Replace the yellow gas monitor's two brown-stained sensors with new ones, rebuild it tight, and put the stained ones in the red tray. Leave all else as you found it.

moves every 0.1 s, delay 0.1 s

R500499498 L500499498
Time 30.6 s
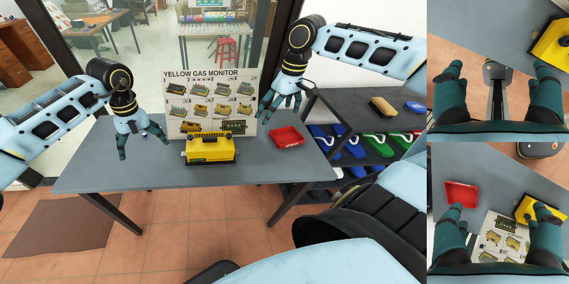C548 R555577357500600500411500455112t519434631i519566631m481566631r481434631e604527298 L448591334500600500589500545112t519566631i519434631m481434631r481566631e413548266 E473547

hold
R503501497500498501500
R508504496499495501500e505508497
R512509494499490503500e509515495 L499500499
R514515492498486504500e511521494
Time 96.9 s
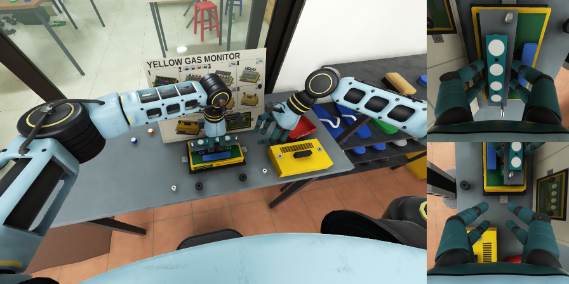C556 R544606329456589492482500598029t519478631i519522631m481522631r481478631e620552277 L503617331500600500517500402041t519528631i519471631m481471631r481528631e437553293 E489556

L499499499t500481494i500530489m500530489r500470488
L499494499t500482494
L499486499
L499472499
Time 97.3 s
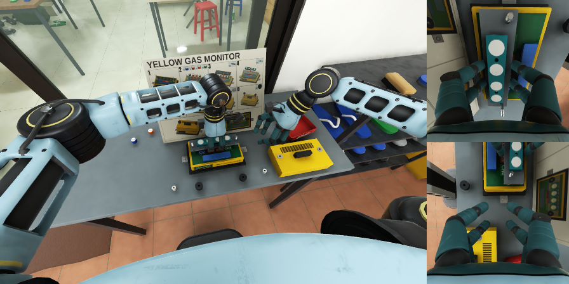C556 R544606329456589492482500598029t519478631i519522631m481523631r481478631e620552277 L503616331500600500517500402038t519527630i519473631m481473631r481527631e437553293 E489556

L499461498
L501457493
L502462485
L505476471
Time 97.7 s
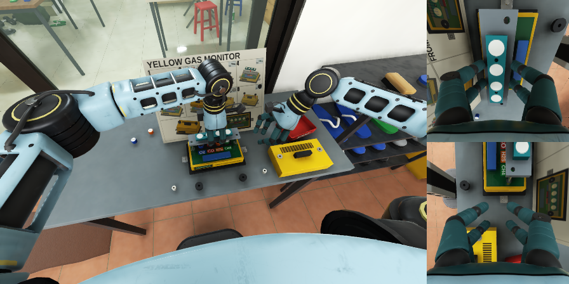C556 R544606329456589492482500598029t519478631i519522631m481523631r481478631e620552277 L503606331500600500517500402038t519527630i519473631m481473631r481527631e436548294 E489556

R498499499 L507493457
R494498499500500501500e498498504 L509513448
R488496499500500502500 L509529445
R476493500499500505500 L509540446
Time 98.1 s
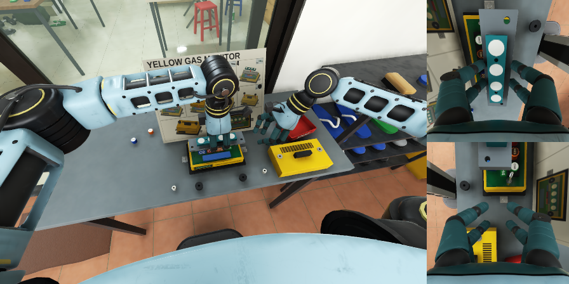C556 R544606329455589492482500598029t519478631i519522631m481523631r481478631e619553277 L505601319500600501517501402038t519527630i519473631m481473631r481527631e433546293 E489556

R464491502499500507500 L509545449
R453488503499500509500 L507543458
R449487503499500509500 L505539468
R453489502499500509500 L502531480
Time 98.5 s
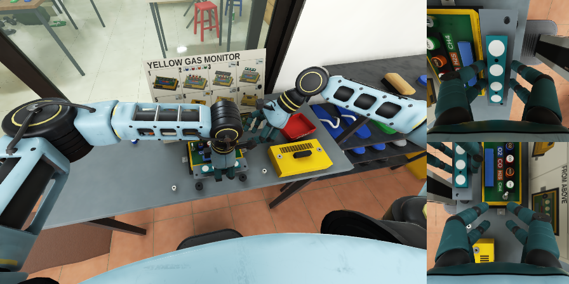C556 R533604330449586491482500598029t519478631i519522631m481523631r481478631e616555282 L508616303500600501518501402038t519527630i519473631m481473631r481526631e433553293 E489556

R458493501499500508500 L501523488
R459499501499500508500 L500515495
R457503501498500508500e480511520 L500510498
R459504501499500508500
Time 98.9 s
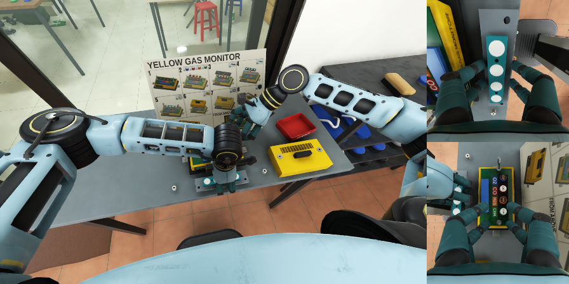C556 R518601331442581489482500598029t519478631i519522631m481523631r481478631e610559290 L509625298500600500517500402038t519527630i519473631m481473631r481526631e434557293 E489556

R465504501499501507500
R475503500500501505500
R484502500 L499500499
R492500500500500502500
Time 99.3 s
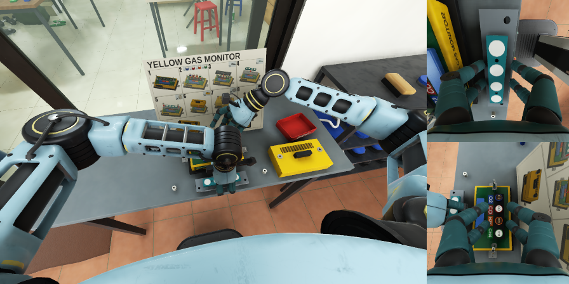C556 R506602332436576488482500598029t519478631i519522631m481523631r481478631e605561295 L509626298500600500517500402038t519527630i519473631m481473631r481526631e434558292 E489556

R496500499
hold
hold
hold
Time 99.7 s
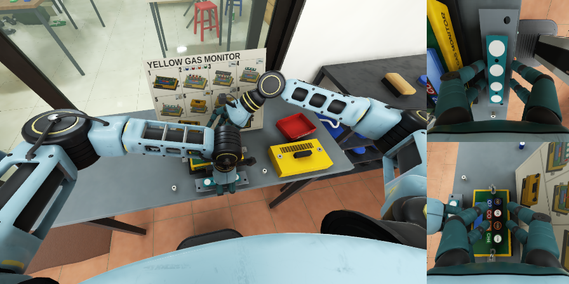C556 R504603332434574488482500598029t519478631i519522631m481523631r481478631e603562296 L509626298500600500517500402038t519527630i519473631m481473631r481526631e434558292 E489556

Lt500487497i500523493m500523493r500478493
Lt500496499i500508498m500508498r500492498
Lt500501500i500499500m500499500r500501500
Lt500503500i500497500m500497500r500503500
Lt500505500i500495500m500495500r500505500
Lt500507500i500493500m500493500r500507500
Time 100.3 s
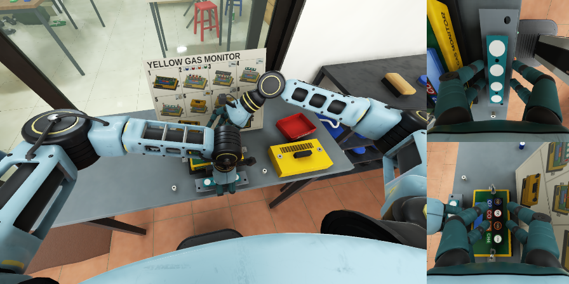C556 R504603332434574488482500598029t519478631i519522631m481523631r481478631e603562296 L509626298500600500517500402043t519529630i519470631m481470631r481529631e434558292 E489556

Lm500495500
Li500497500r500504500
Lt500501501
hold
L499498499
L499493499
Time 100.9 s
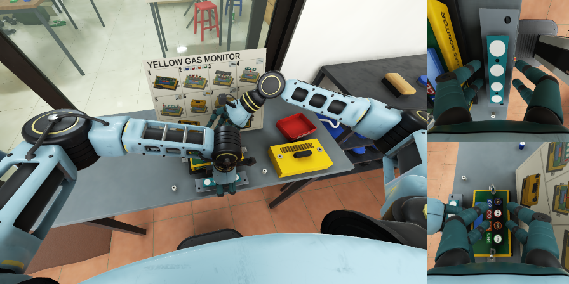C556 R504603332434574488482500598029t519478631i519522631m481523631r481478631e603562296 L509626298500600500517500402055t519536631i519465631m481465631r481535631e434558292 E489556

L498487499
L494477501501500499500
L487471503501499497500
R499499499 L472470508501499494500
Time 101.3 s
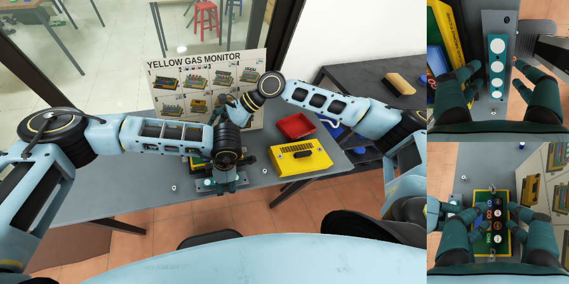C556 R504603332434574488482500598029t519478631i519522631m481523631r481478631e603562296 L509622298500600500517500402055t519536631i519465631m481465631r481535631e433556293 E489556

L457473513501498492500
R499503498 L445477517502498490500
R499508498 L439479519502498488500
R500518497 L436485521503498488500
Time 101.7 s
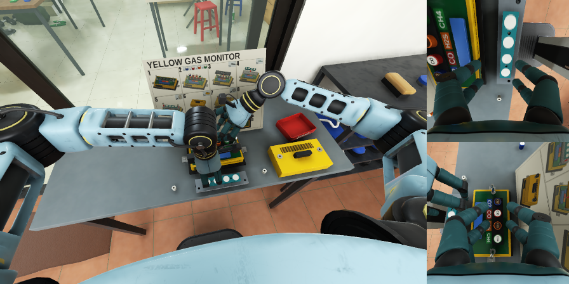C556 R504603332434574488482500598029t519478631i519522631m481523631r481478631e603562296 L497613302509600502519500402055t519536631i519465631m481465631r481535631e417552289 E489556

R500524498 L434491521502498487500
R500526498 L433499522503498487500
R500522499 L433504522503498487500
R500516499 L433507522503498487500
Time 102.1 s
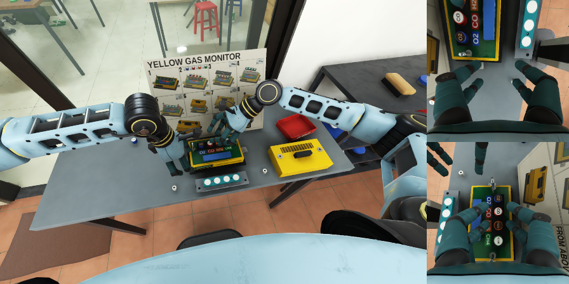C556 R504610332434574488482500598029t519478631i519522631m481523631r481478631e603565295 L476609310524597505521500402055t519535631i519465631m481465631r481535631e394552274 E489556

R500511499 L434507523503498488500
L436507527504498487500
R500503499 L441508532504498486500
L451508543504498486500
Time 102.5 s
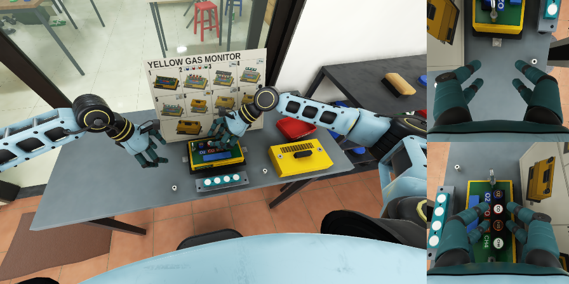C556 R505614332434574488482500598029t519478631i519522631m481523631r481478631e603567295 L455611318539592509523500403055t519535631i519465631m481465631r481535631e382554257 E489556

L463508552504498486500
L477508560505497486500e516513527
L488508563505497487500e523514535
L495507557505498489500
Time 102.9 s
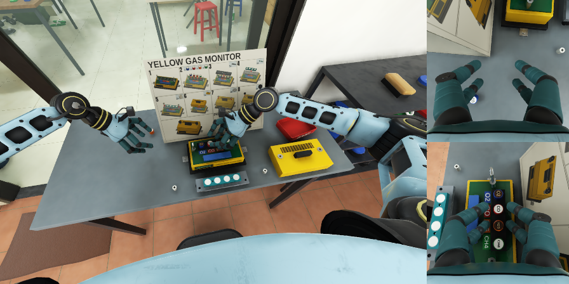C556 R504615332434574488482500598029t519478631i519522631m481523631r481478631e603567295 L441614335554583513525499403055t519535631i519465631m481465631r481535631e383558257 E489556

L499505548504498491500
L501505534503498494500
L502505522502499496500
L502506511
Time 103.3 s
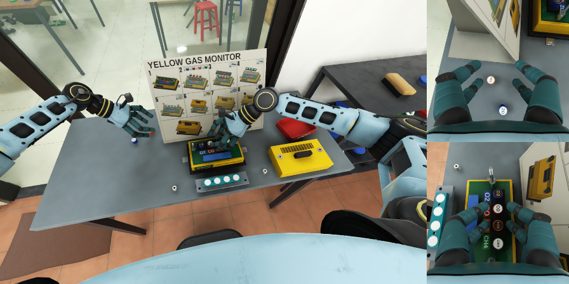C556 R504615332434574488482500598029t519478631i519522631m481523631r481478631e603567294 L440616352563576517527499404055t519535631i519465631m481465631r481535631e391562268 E489556

L502505504
hold
L501501500
L501500499
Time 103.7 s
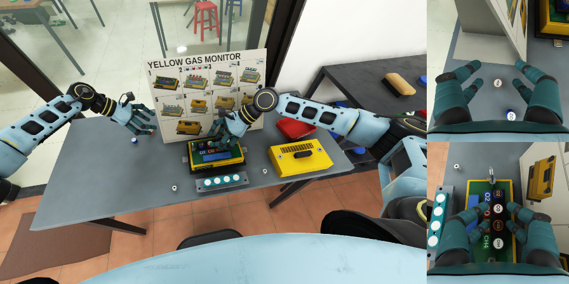C556 R504615332434574488482500598029t519478631i519522631m481523631r481478631e603567294 L440618355564574518527500404055t519536631i519465631m481465631r481535631e394564270 E489556

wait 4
R501499499 L501499499
hold
hold
L501499499
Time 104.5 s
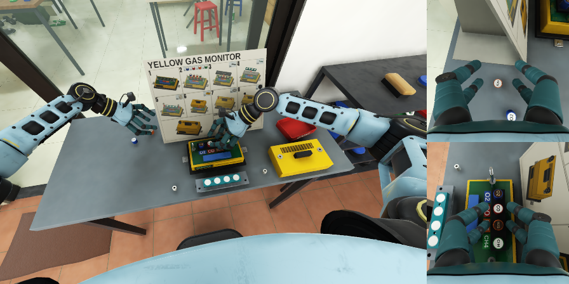C556 R505615332434574488482500598029t519478631i519522631m481523631r481478631e603567294 L440618355564575518527500404055t519536631i519465631m481465631r481535631e394564270 E489556

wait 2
L500503498t500488500i500512500m500512500r500488500
L500508498
L500513498t500492500i500508500m500508500r500492500
L500515498t500495499i500508499m500508499r500492499
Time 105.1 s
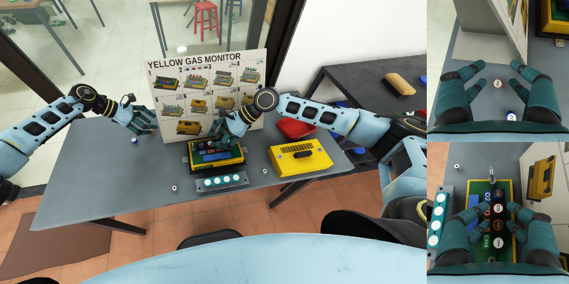C556 R505615332434574488482500598029t519478631i519522631m481523631r481478631e603567294 L440620355564575518527500404036t519526631i519474631m481474631r481527631e394564270 E489556

L500514498i500503500m500503500r500497500
L500511499t500493498i500509498m500509498r500491498
L500507499t499500500i500500501m500500501r500499500
L500504499t500495499i500508498m500508498r500492498
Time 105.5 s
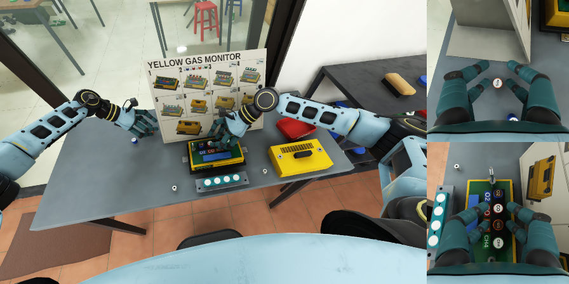C556 R505615332434574488482500598029t519478631i519522631m481523631r481478631e603567294 L440624355564574518527500404025t519521630i519480630m481480630r481521630e395566270 E489556

Lt500502501i500497501m500497501r500503501
hold
hold
hold
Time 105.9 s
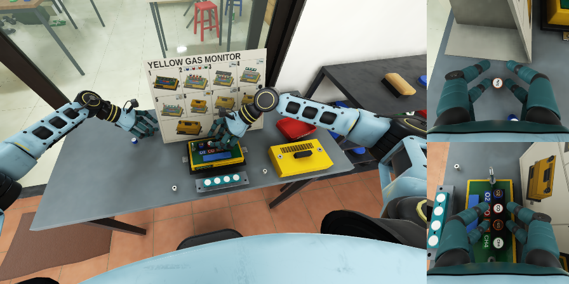C556 R505615332434574488482500598029t519478631i519522631m481523631r481478631e603567294 L440625355564575518527500404027t519522631i519479631m481479631r481521631e395567271 E489556

hold
Rt500505500i500494500m500494500r500505500 Lt500495500i500505500m500505500r500495500
Li500505500r500495500
Rt500505500r500505500 Lt500495500r500495500
Rt500502499i500497499m500497499 Lt500499500i500501500m500502500r500499500
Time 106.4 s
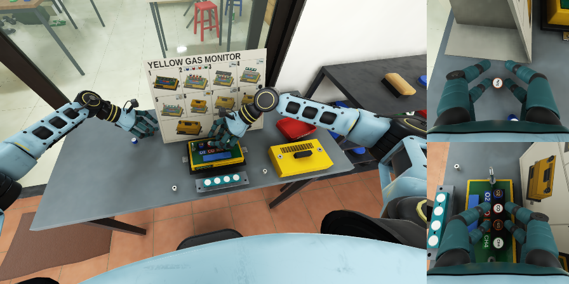C556 R505615332434574488482500598020t519482631i519518631m481518631r481481631e603567294 L440625355564575518527500404021t519518631i519481631m481482631r481519631e395567271 E489556

Rt500505498i500492497m500492497r500508497 Lt500496499i500506498m500507498r500493498
Rt500508497i500487495m500486495r500513495 Lt500499500i500501500m500501500r500499500
Rt500510497i500484494m500484494r500516494 Lt500496499i500506498m500506498r500494498
Ri500489495r500515494 Lt500494498i500510497m500511496r500488496
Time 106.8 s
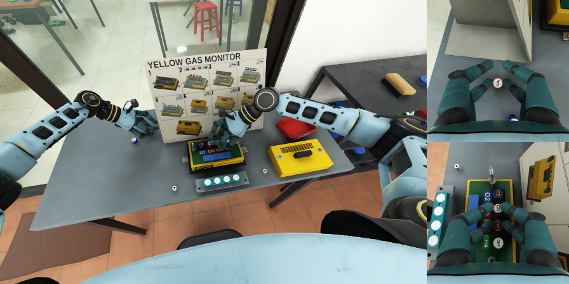C556 R505615332434574488482500598005t519488629i519509628m481515630r481484630e603567294 L440625355564575518527500404015t519515631i519485630m481483631r481517631e395567270 E489556

R501497499t500503499i500495498 L501497499t500491496i500514494m500516493r500484493
R501491499t500493503i500511505m500500501r500500501 L501491499t500494497i500510496m500514494r500486494
R506481501500501500500 L500480499t500505502i500493503m500500501r500500501
R514471504500504500500m500500501 L500466498
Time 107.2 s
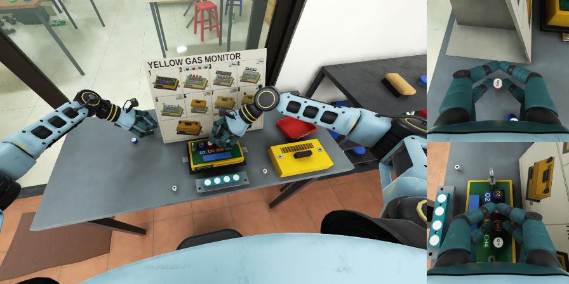C556 R505613332434574488482500598003t519488629i519508628m481516631r481483631e604566294 L440624355564575518528500404000t519508628i519495626m481485630r481516630e395566270 E489556

R525466508500507500500 L500452498i500490504
R535465513500511500500r500502500 L500440498
R542473515500513500500m500498499 L503436497r500498500
R547485518500514500500i500501500r500503500 L506438494e492475497
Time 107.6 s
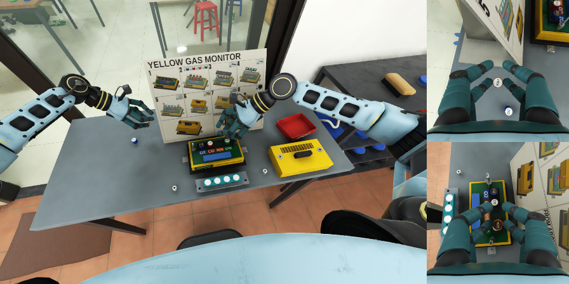C556 R513603335433574494491500600014t519484631i519515631m481517632r481483632e609562291 L440608355564575519528500404014t519515631i519485631m481483632r481517632e392561269 E489556

R551498519500515500500 L514448487m500502499r500497499e491478494
R557507522500517500500m500497499r500503499 L524462477500501499500m500503499
R561511523500519500500r500503499 L535477466500502499500r500497499
R563514524500519500500 L544489458r500497499
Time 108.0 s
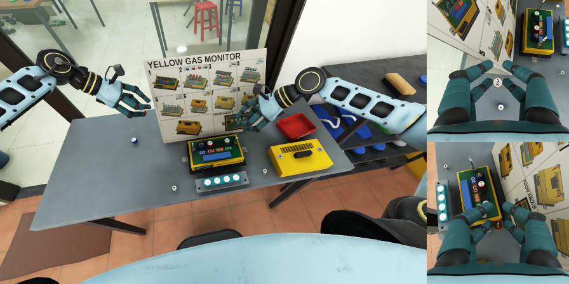C556 R531602342433574506509500600015t519484631i519515631m481517632r481484632e617556282 L445592350564575519528500404015t519515631i519484631m481483632r481517632e388553267 E489556

R563515524500519500500r500503499 L548496454500503499500m500503499
R563515524500519499500m500496499r500503498 L550499452
R563515525500520499500 L550502452499503499500m500504499
R563514524500520499500r500504498 L551504452499503499500r500496498
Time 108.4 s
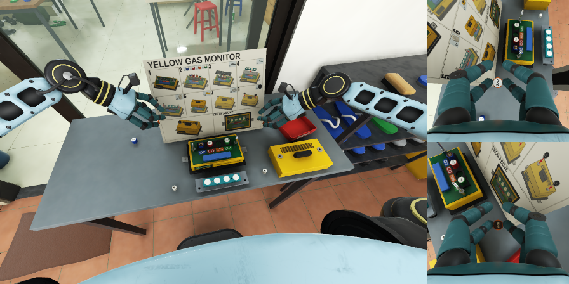C556 R552607351436574520531501595015t519484631i519515631m481517632r481484631e621552273 L461590336564574518526501403015t519515631i519484631m481483631r481516632e384553262 E489556

R561514524501519499500 L551509456499503499500e502500503
R558513522501518499500 L549514464500503499500m500504499
R550512519501516499500m500495498 L549518479500503499500
R539509515500513500500 L550521497500503499500
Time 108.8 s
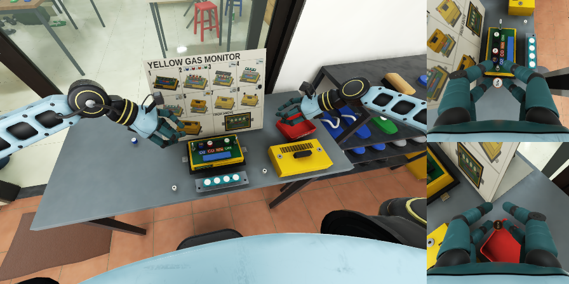C556 R572612360442574534551500586015t519484631i519515631m481517632r481484631e623550270 L477593322565574516523500403015t519515631i519484631m481483632r481516631e384553261 E489556

R527506511500509500500 L553522513500503500500m500505498r500496499
R517504507500506500500 L555523522500503500500
R509502503 L554522525
R504500500r500505499 L550521524
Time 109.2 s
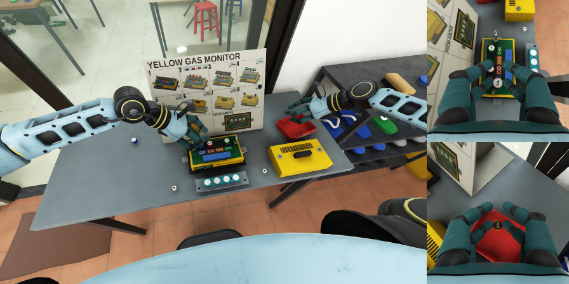C556 R582614363446574540559501580015t519484631i519515631m481516631r481484631e623550269 L495601326565575512519500402015t519515631i519484631m481484631r481516631e394556273 E489556

L541518519501501499500
L529515514r500495498
R499499499m500495499 L517512509
L508511504
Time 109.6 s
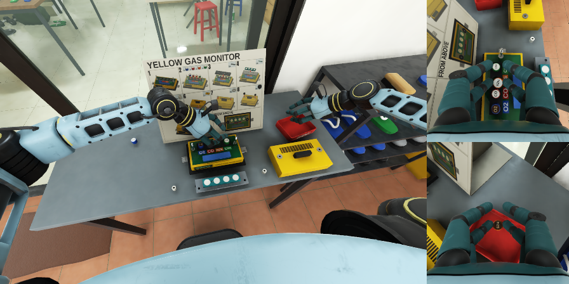C556 R583614363446574540560500580015t519484631i519515631m481516631r481484631e623550269 L508607332566574511518499402015t519515631i519484631m481484631r481516631e407561283 E489556

L503508501m500505498r500494498
Rm500494498 Lm500505499r500494499
Rr500506498
Lm500506499
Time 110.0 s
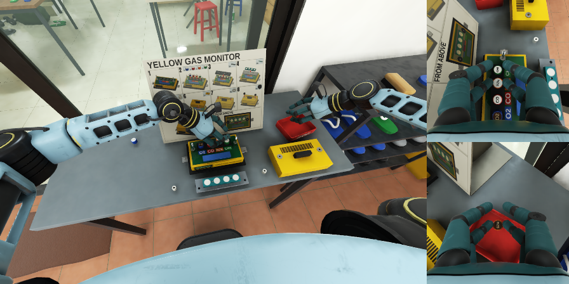C556 R583614364446574540560500580015t519484631i519515631m481516631r481484631e623550269 L510609333566574512518500402015t519515631i519484631m481484631r481516631e410562284 E489556

L499499499
hold
Lm500506498
hold
Rm500494498 Lr500494498
R498498499 L498499499
Rr500507498 Lm500506497
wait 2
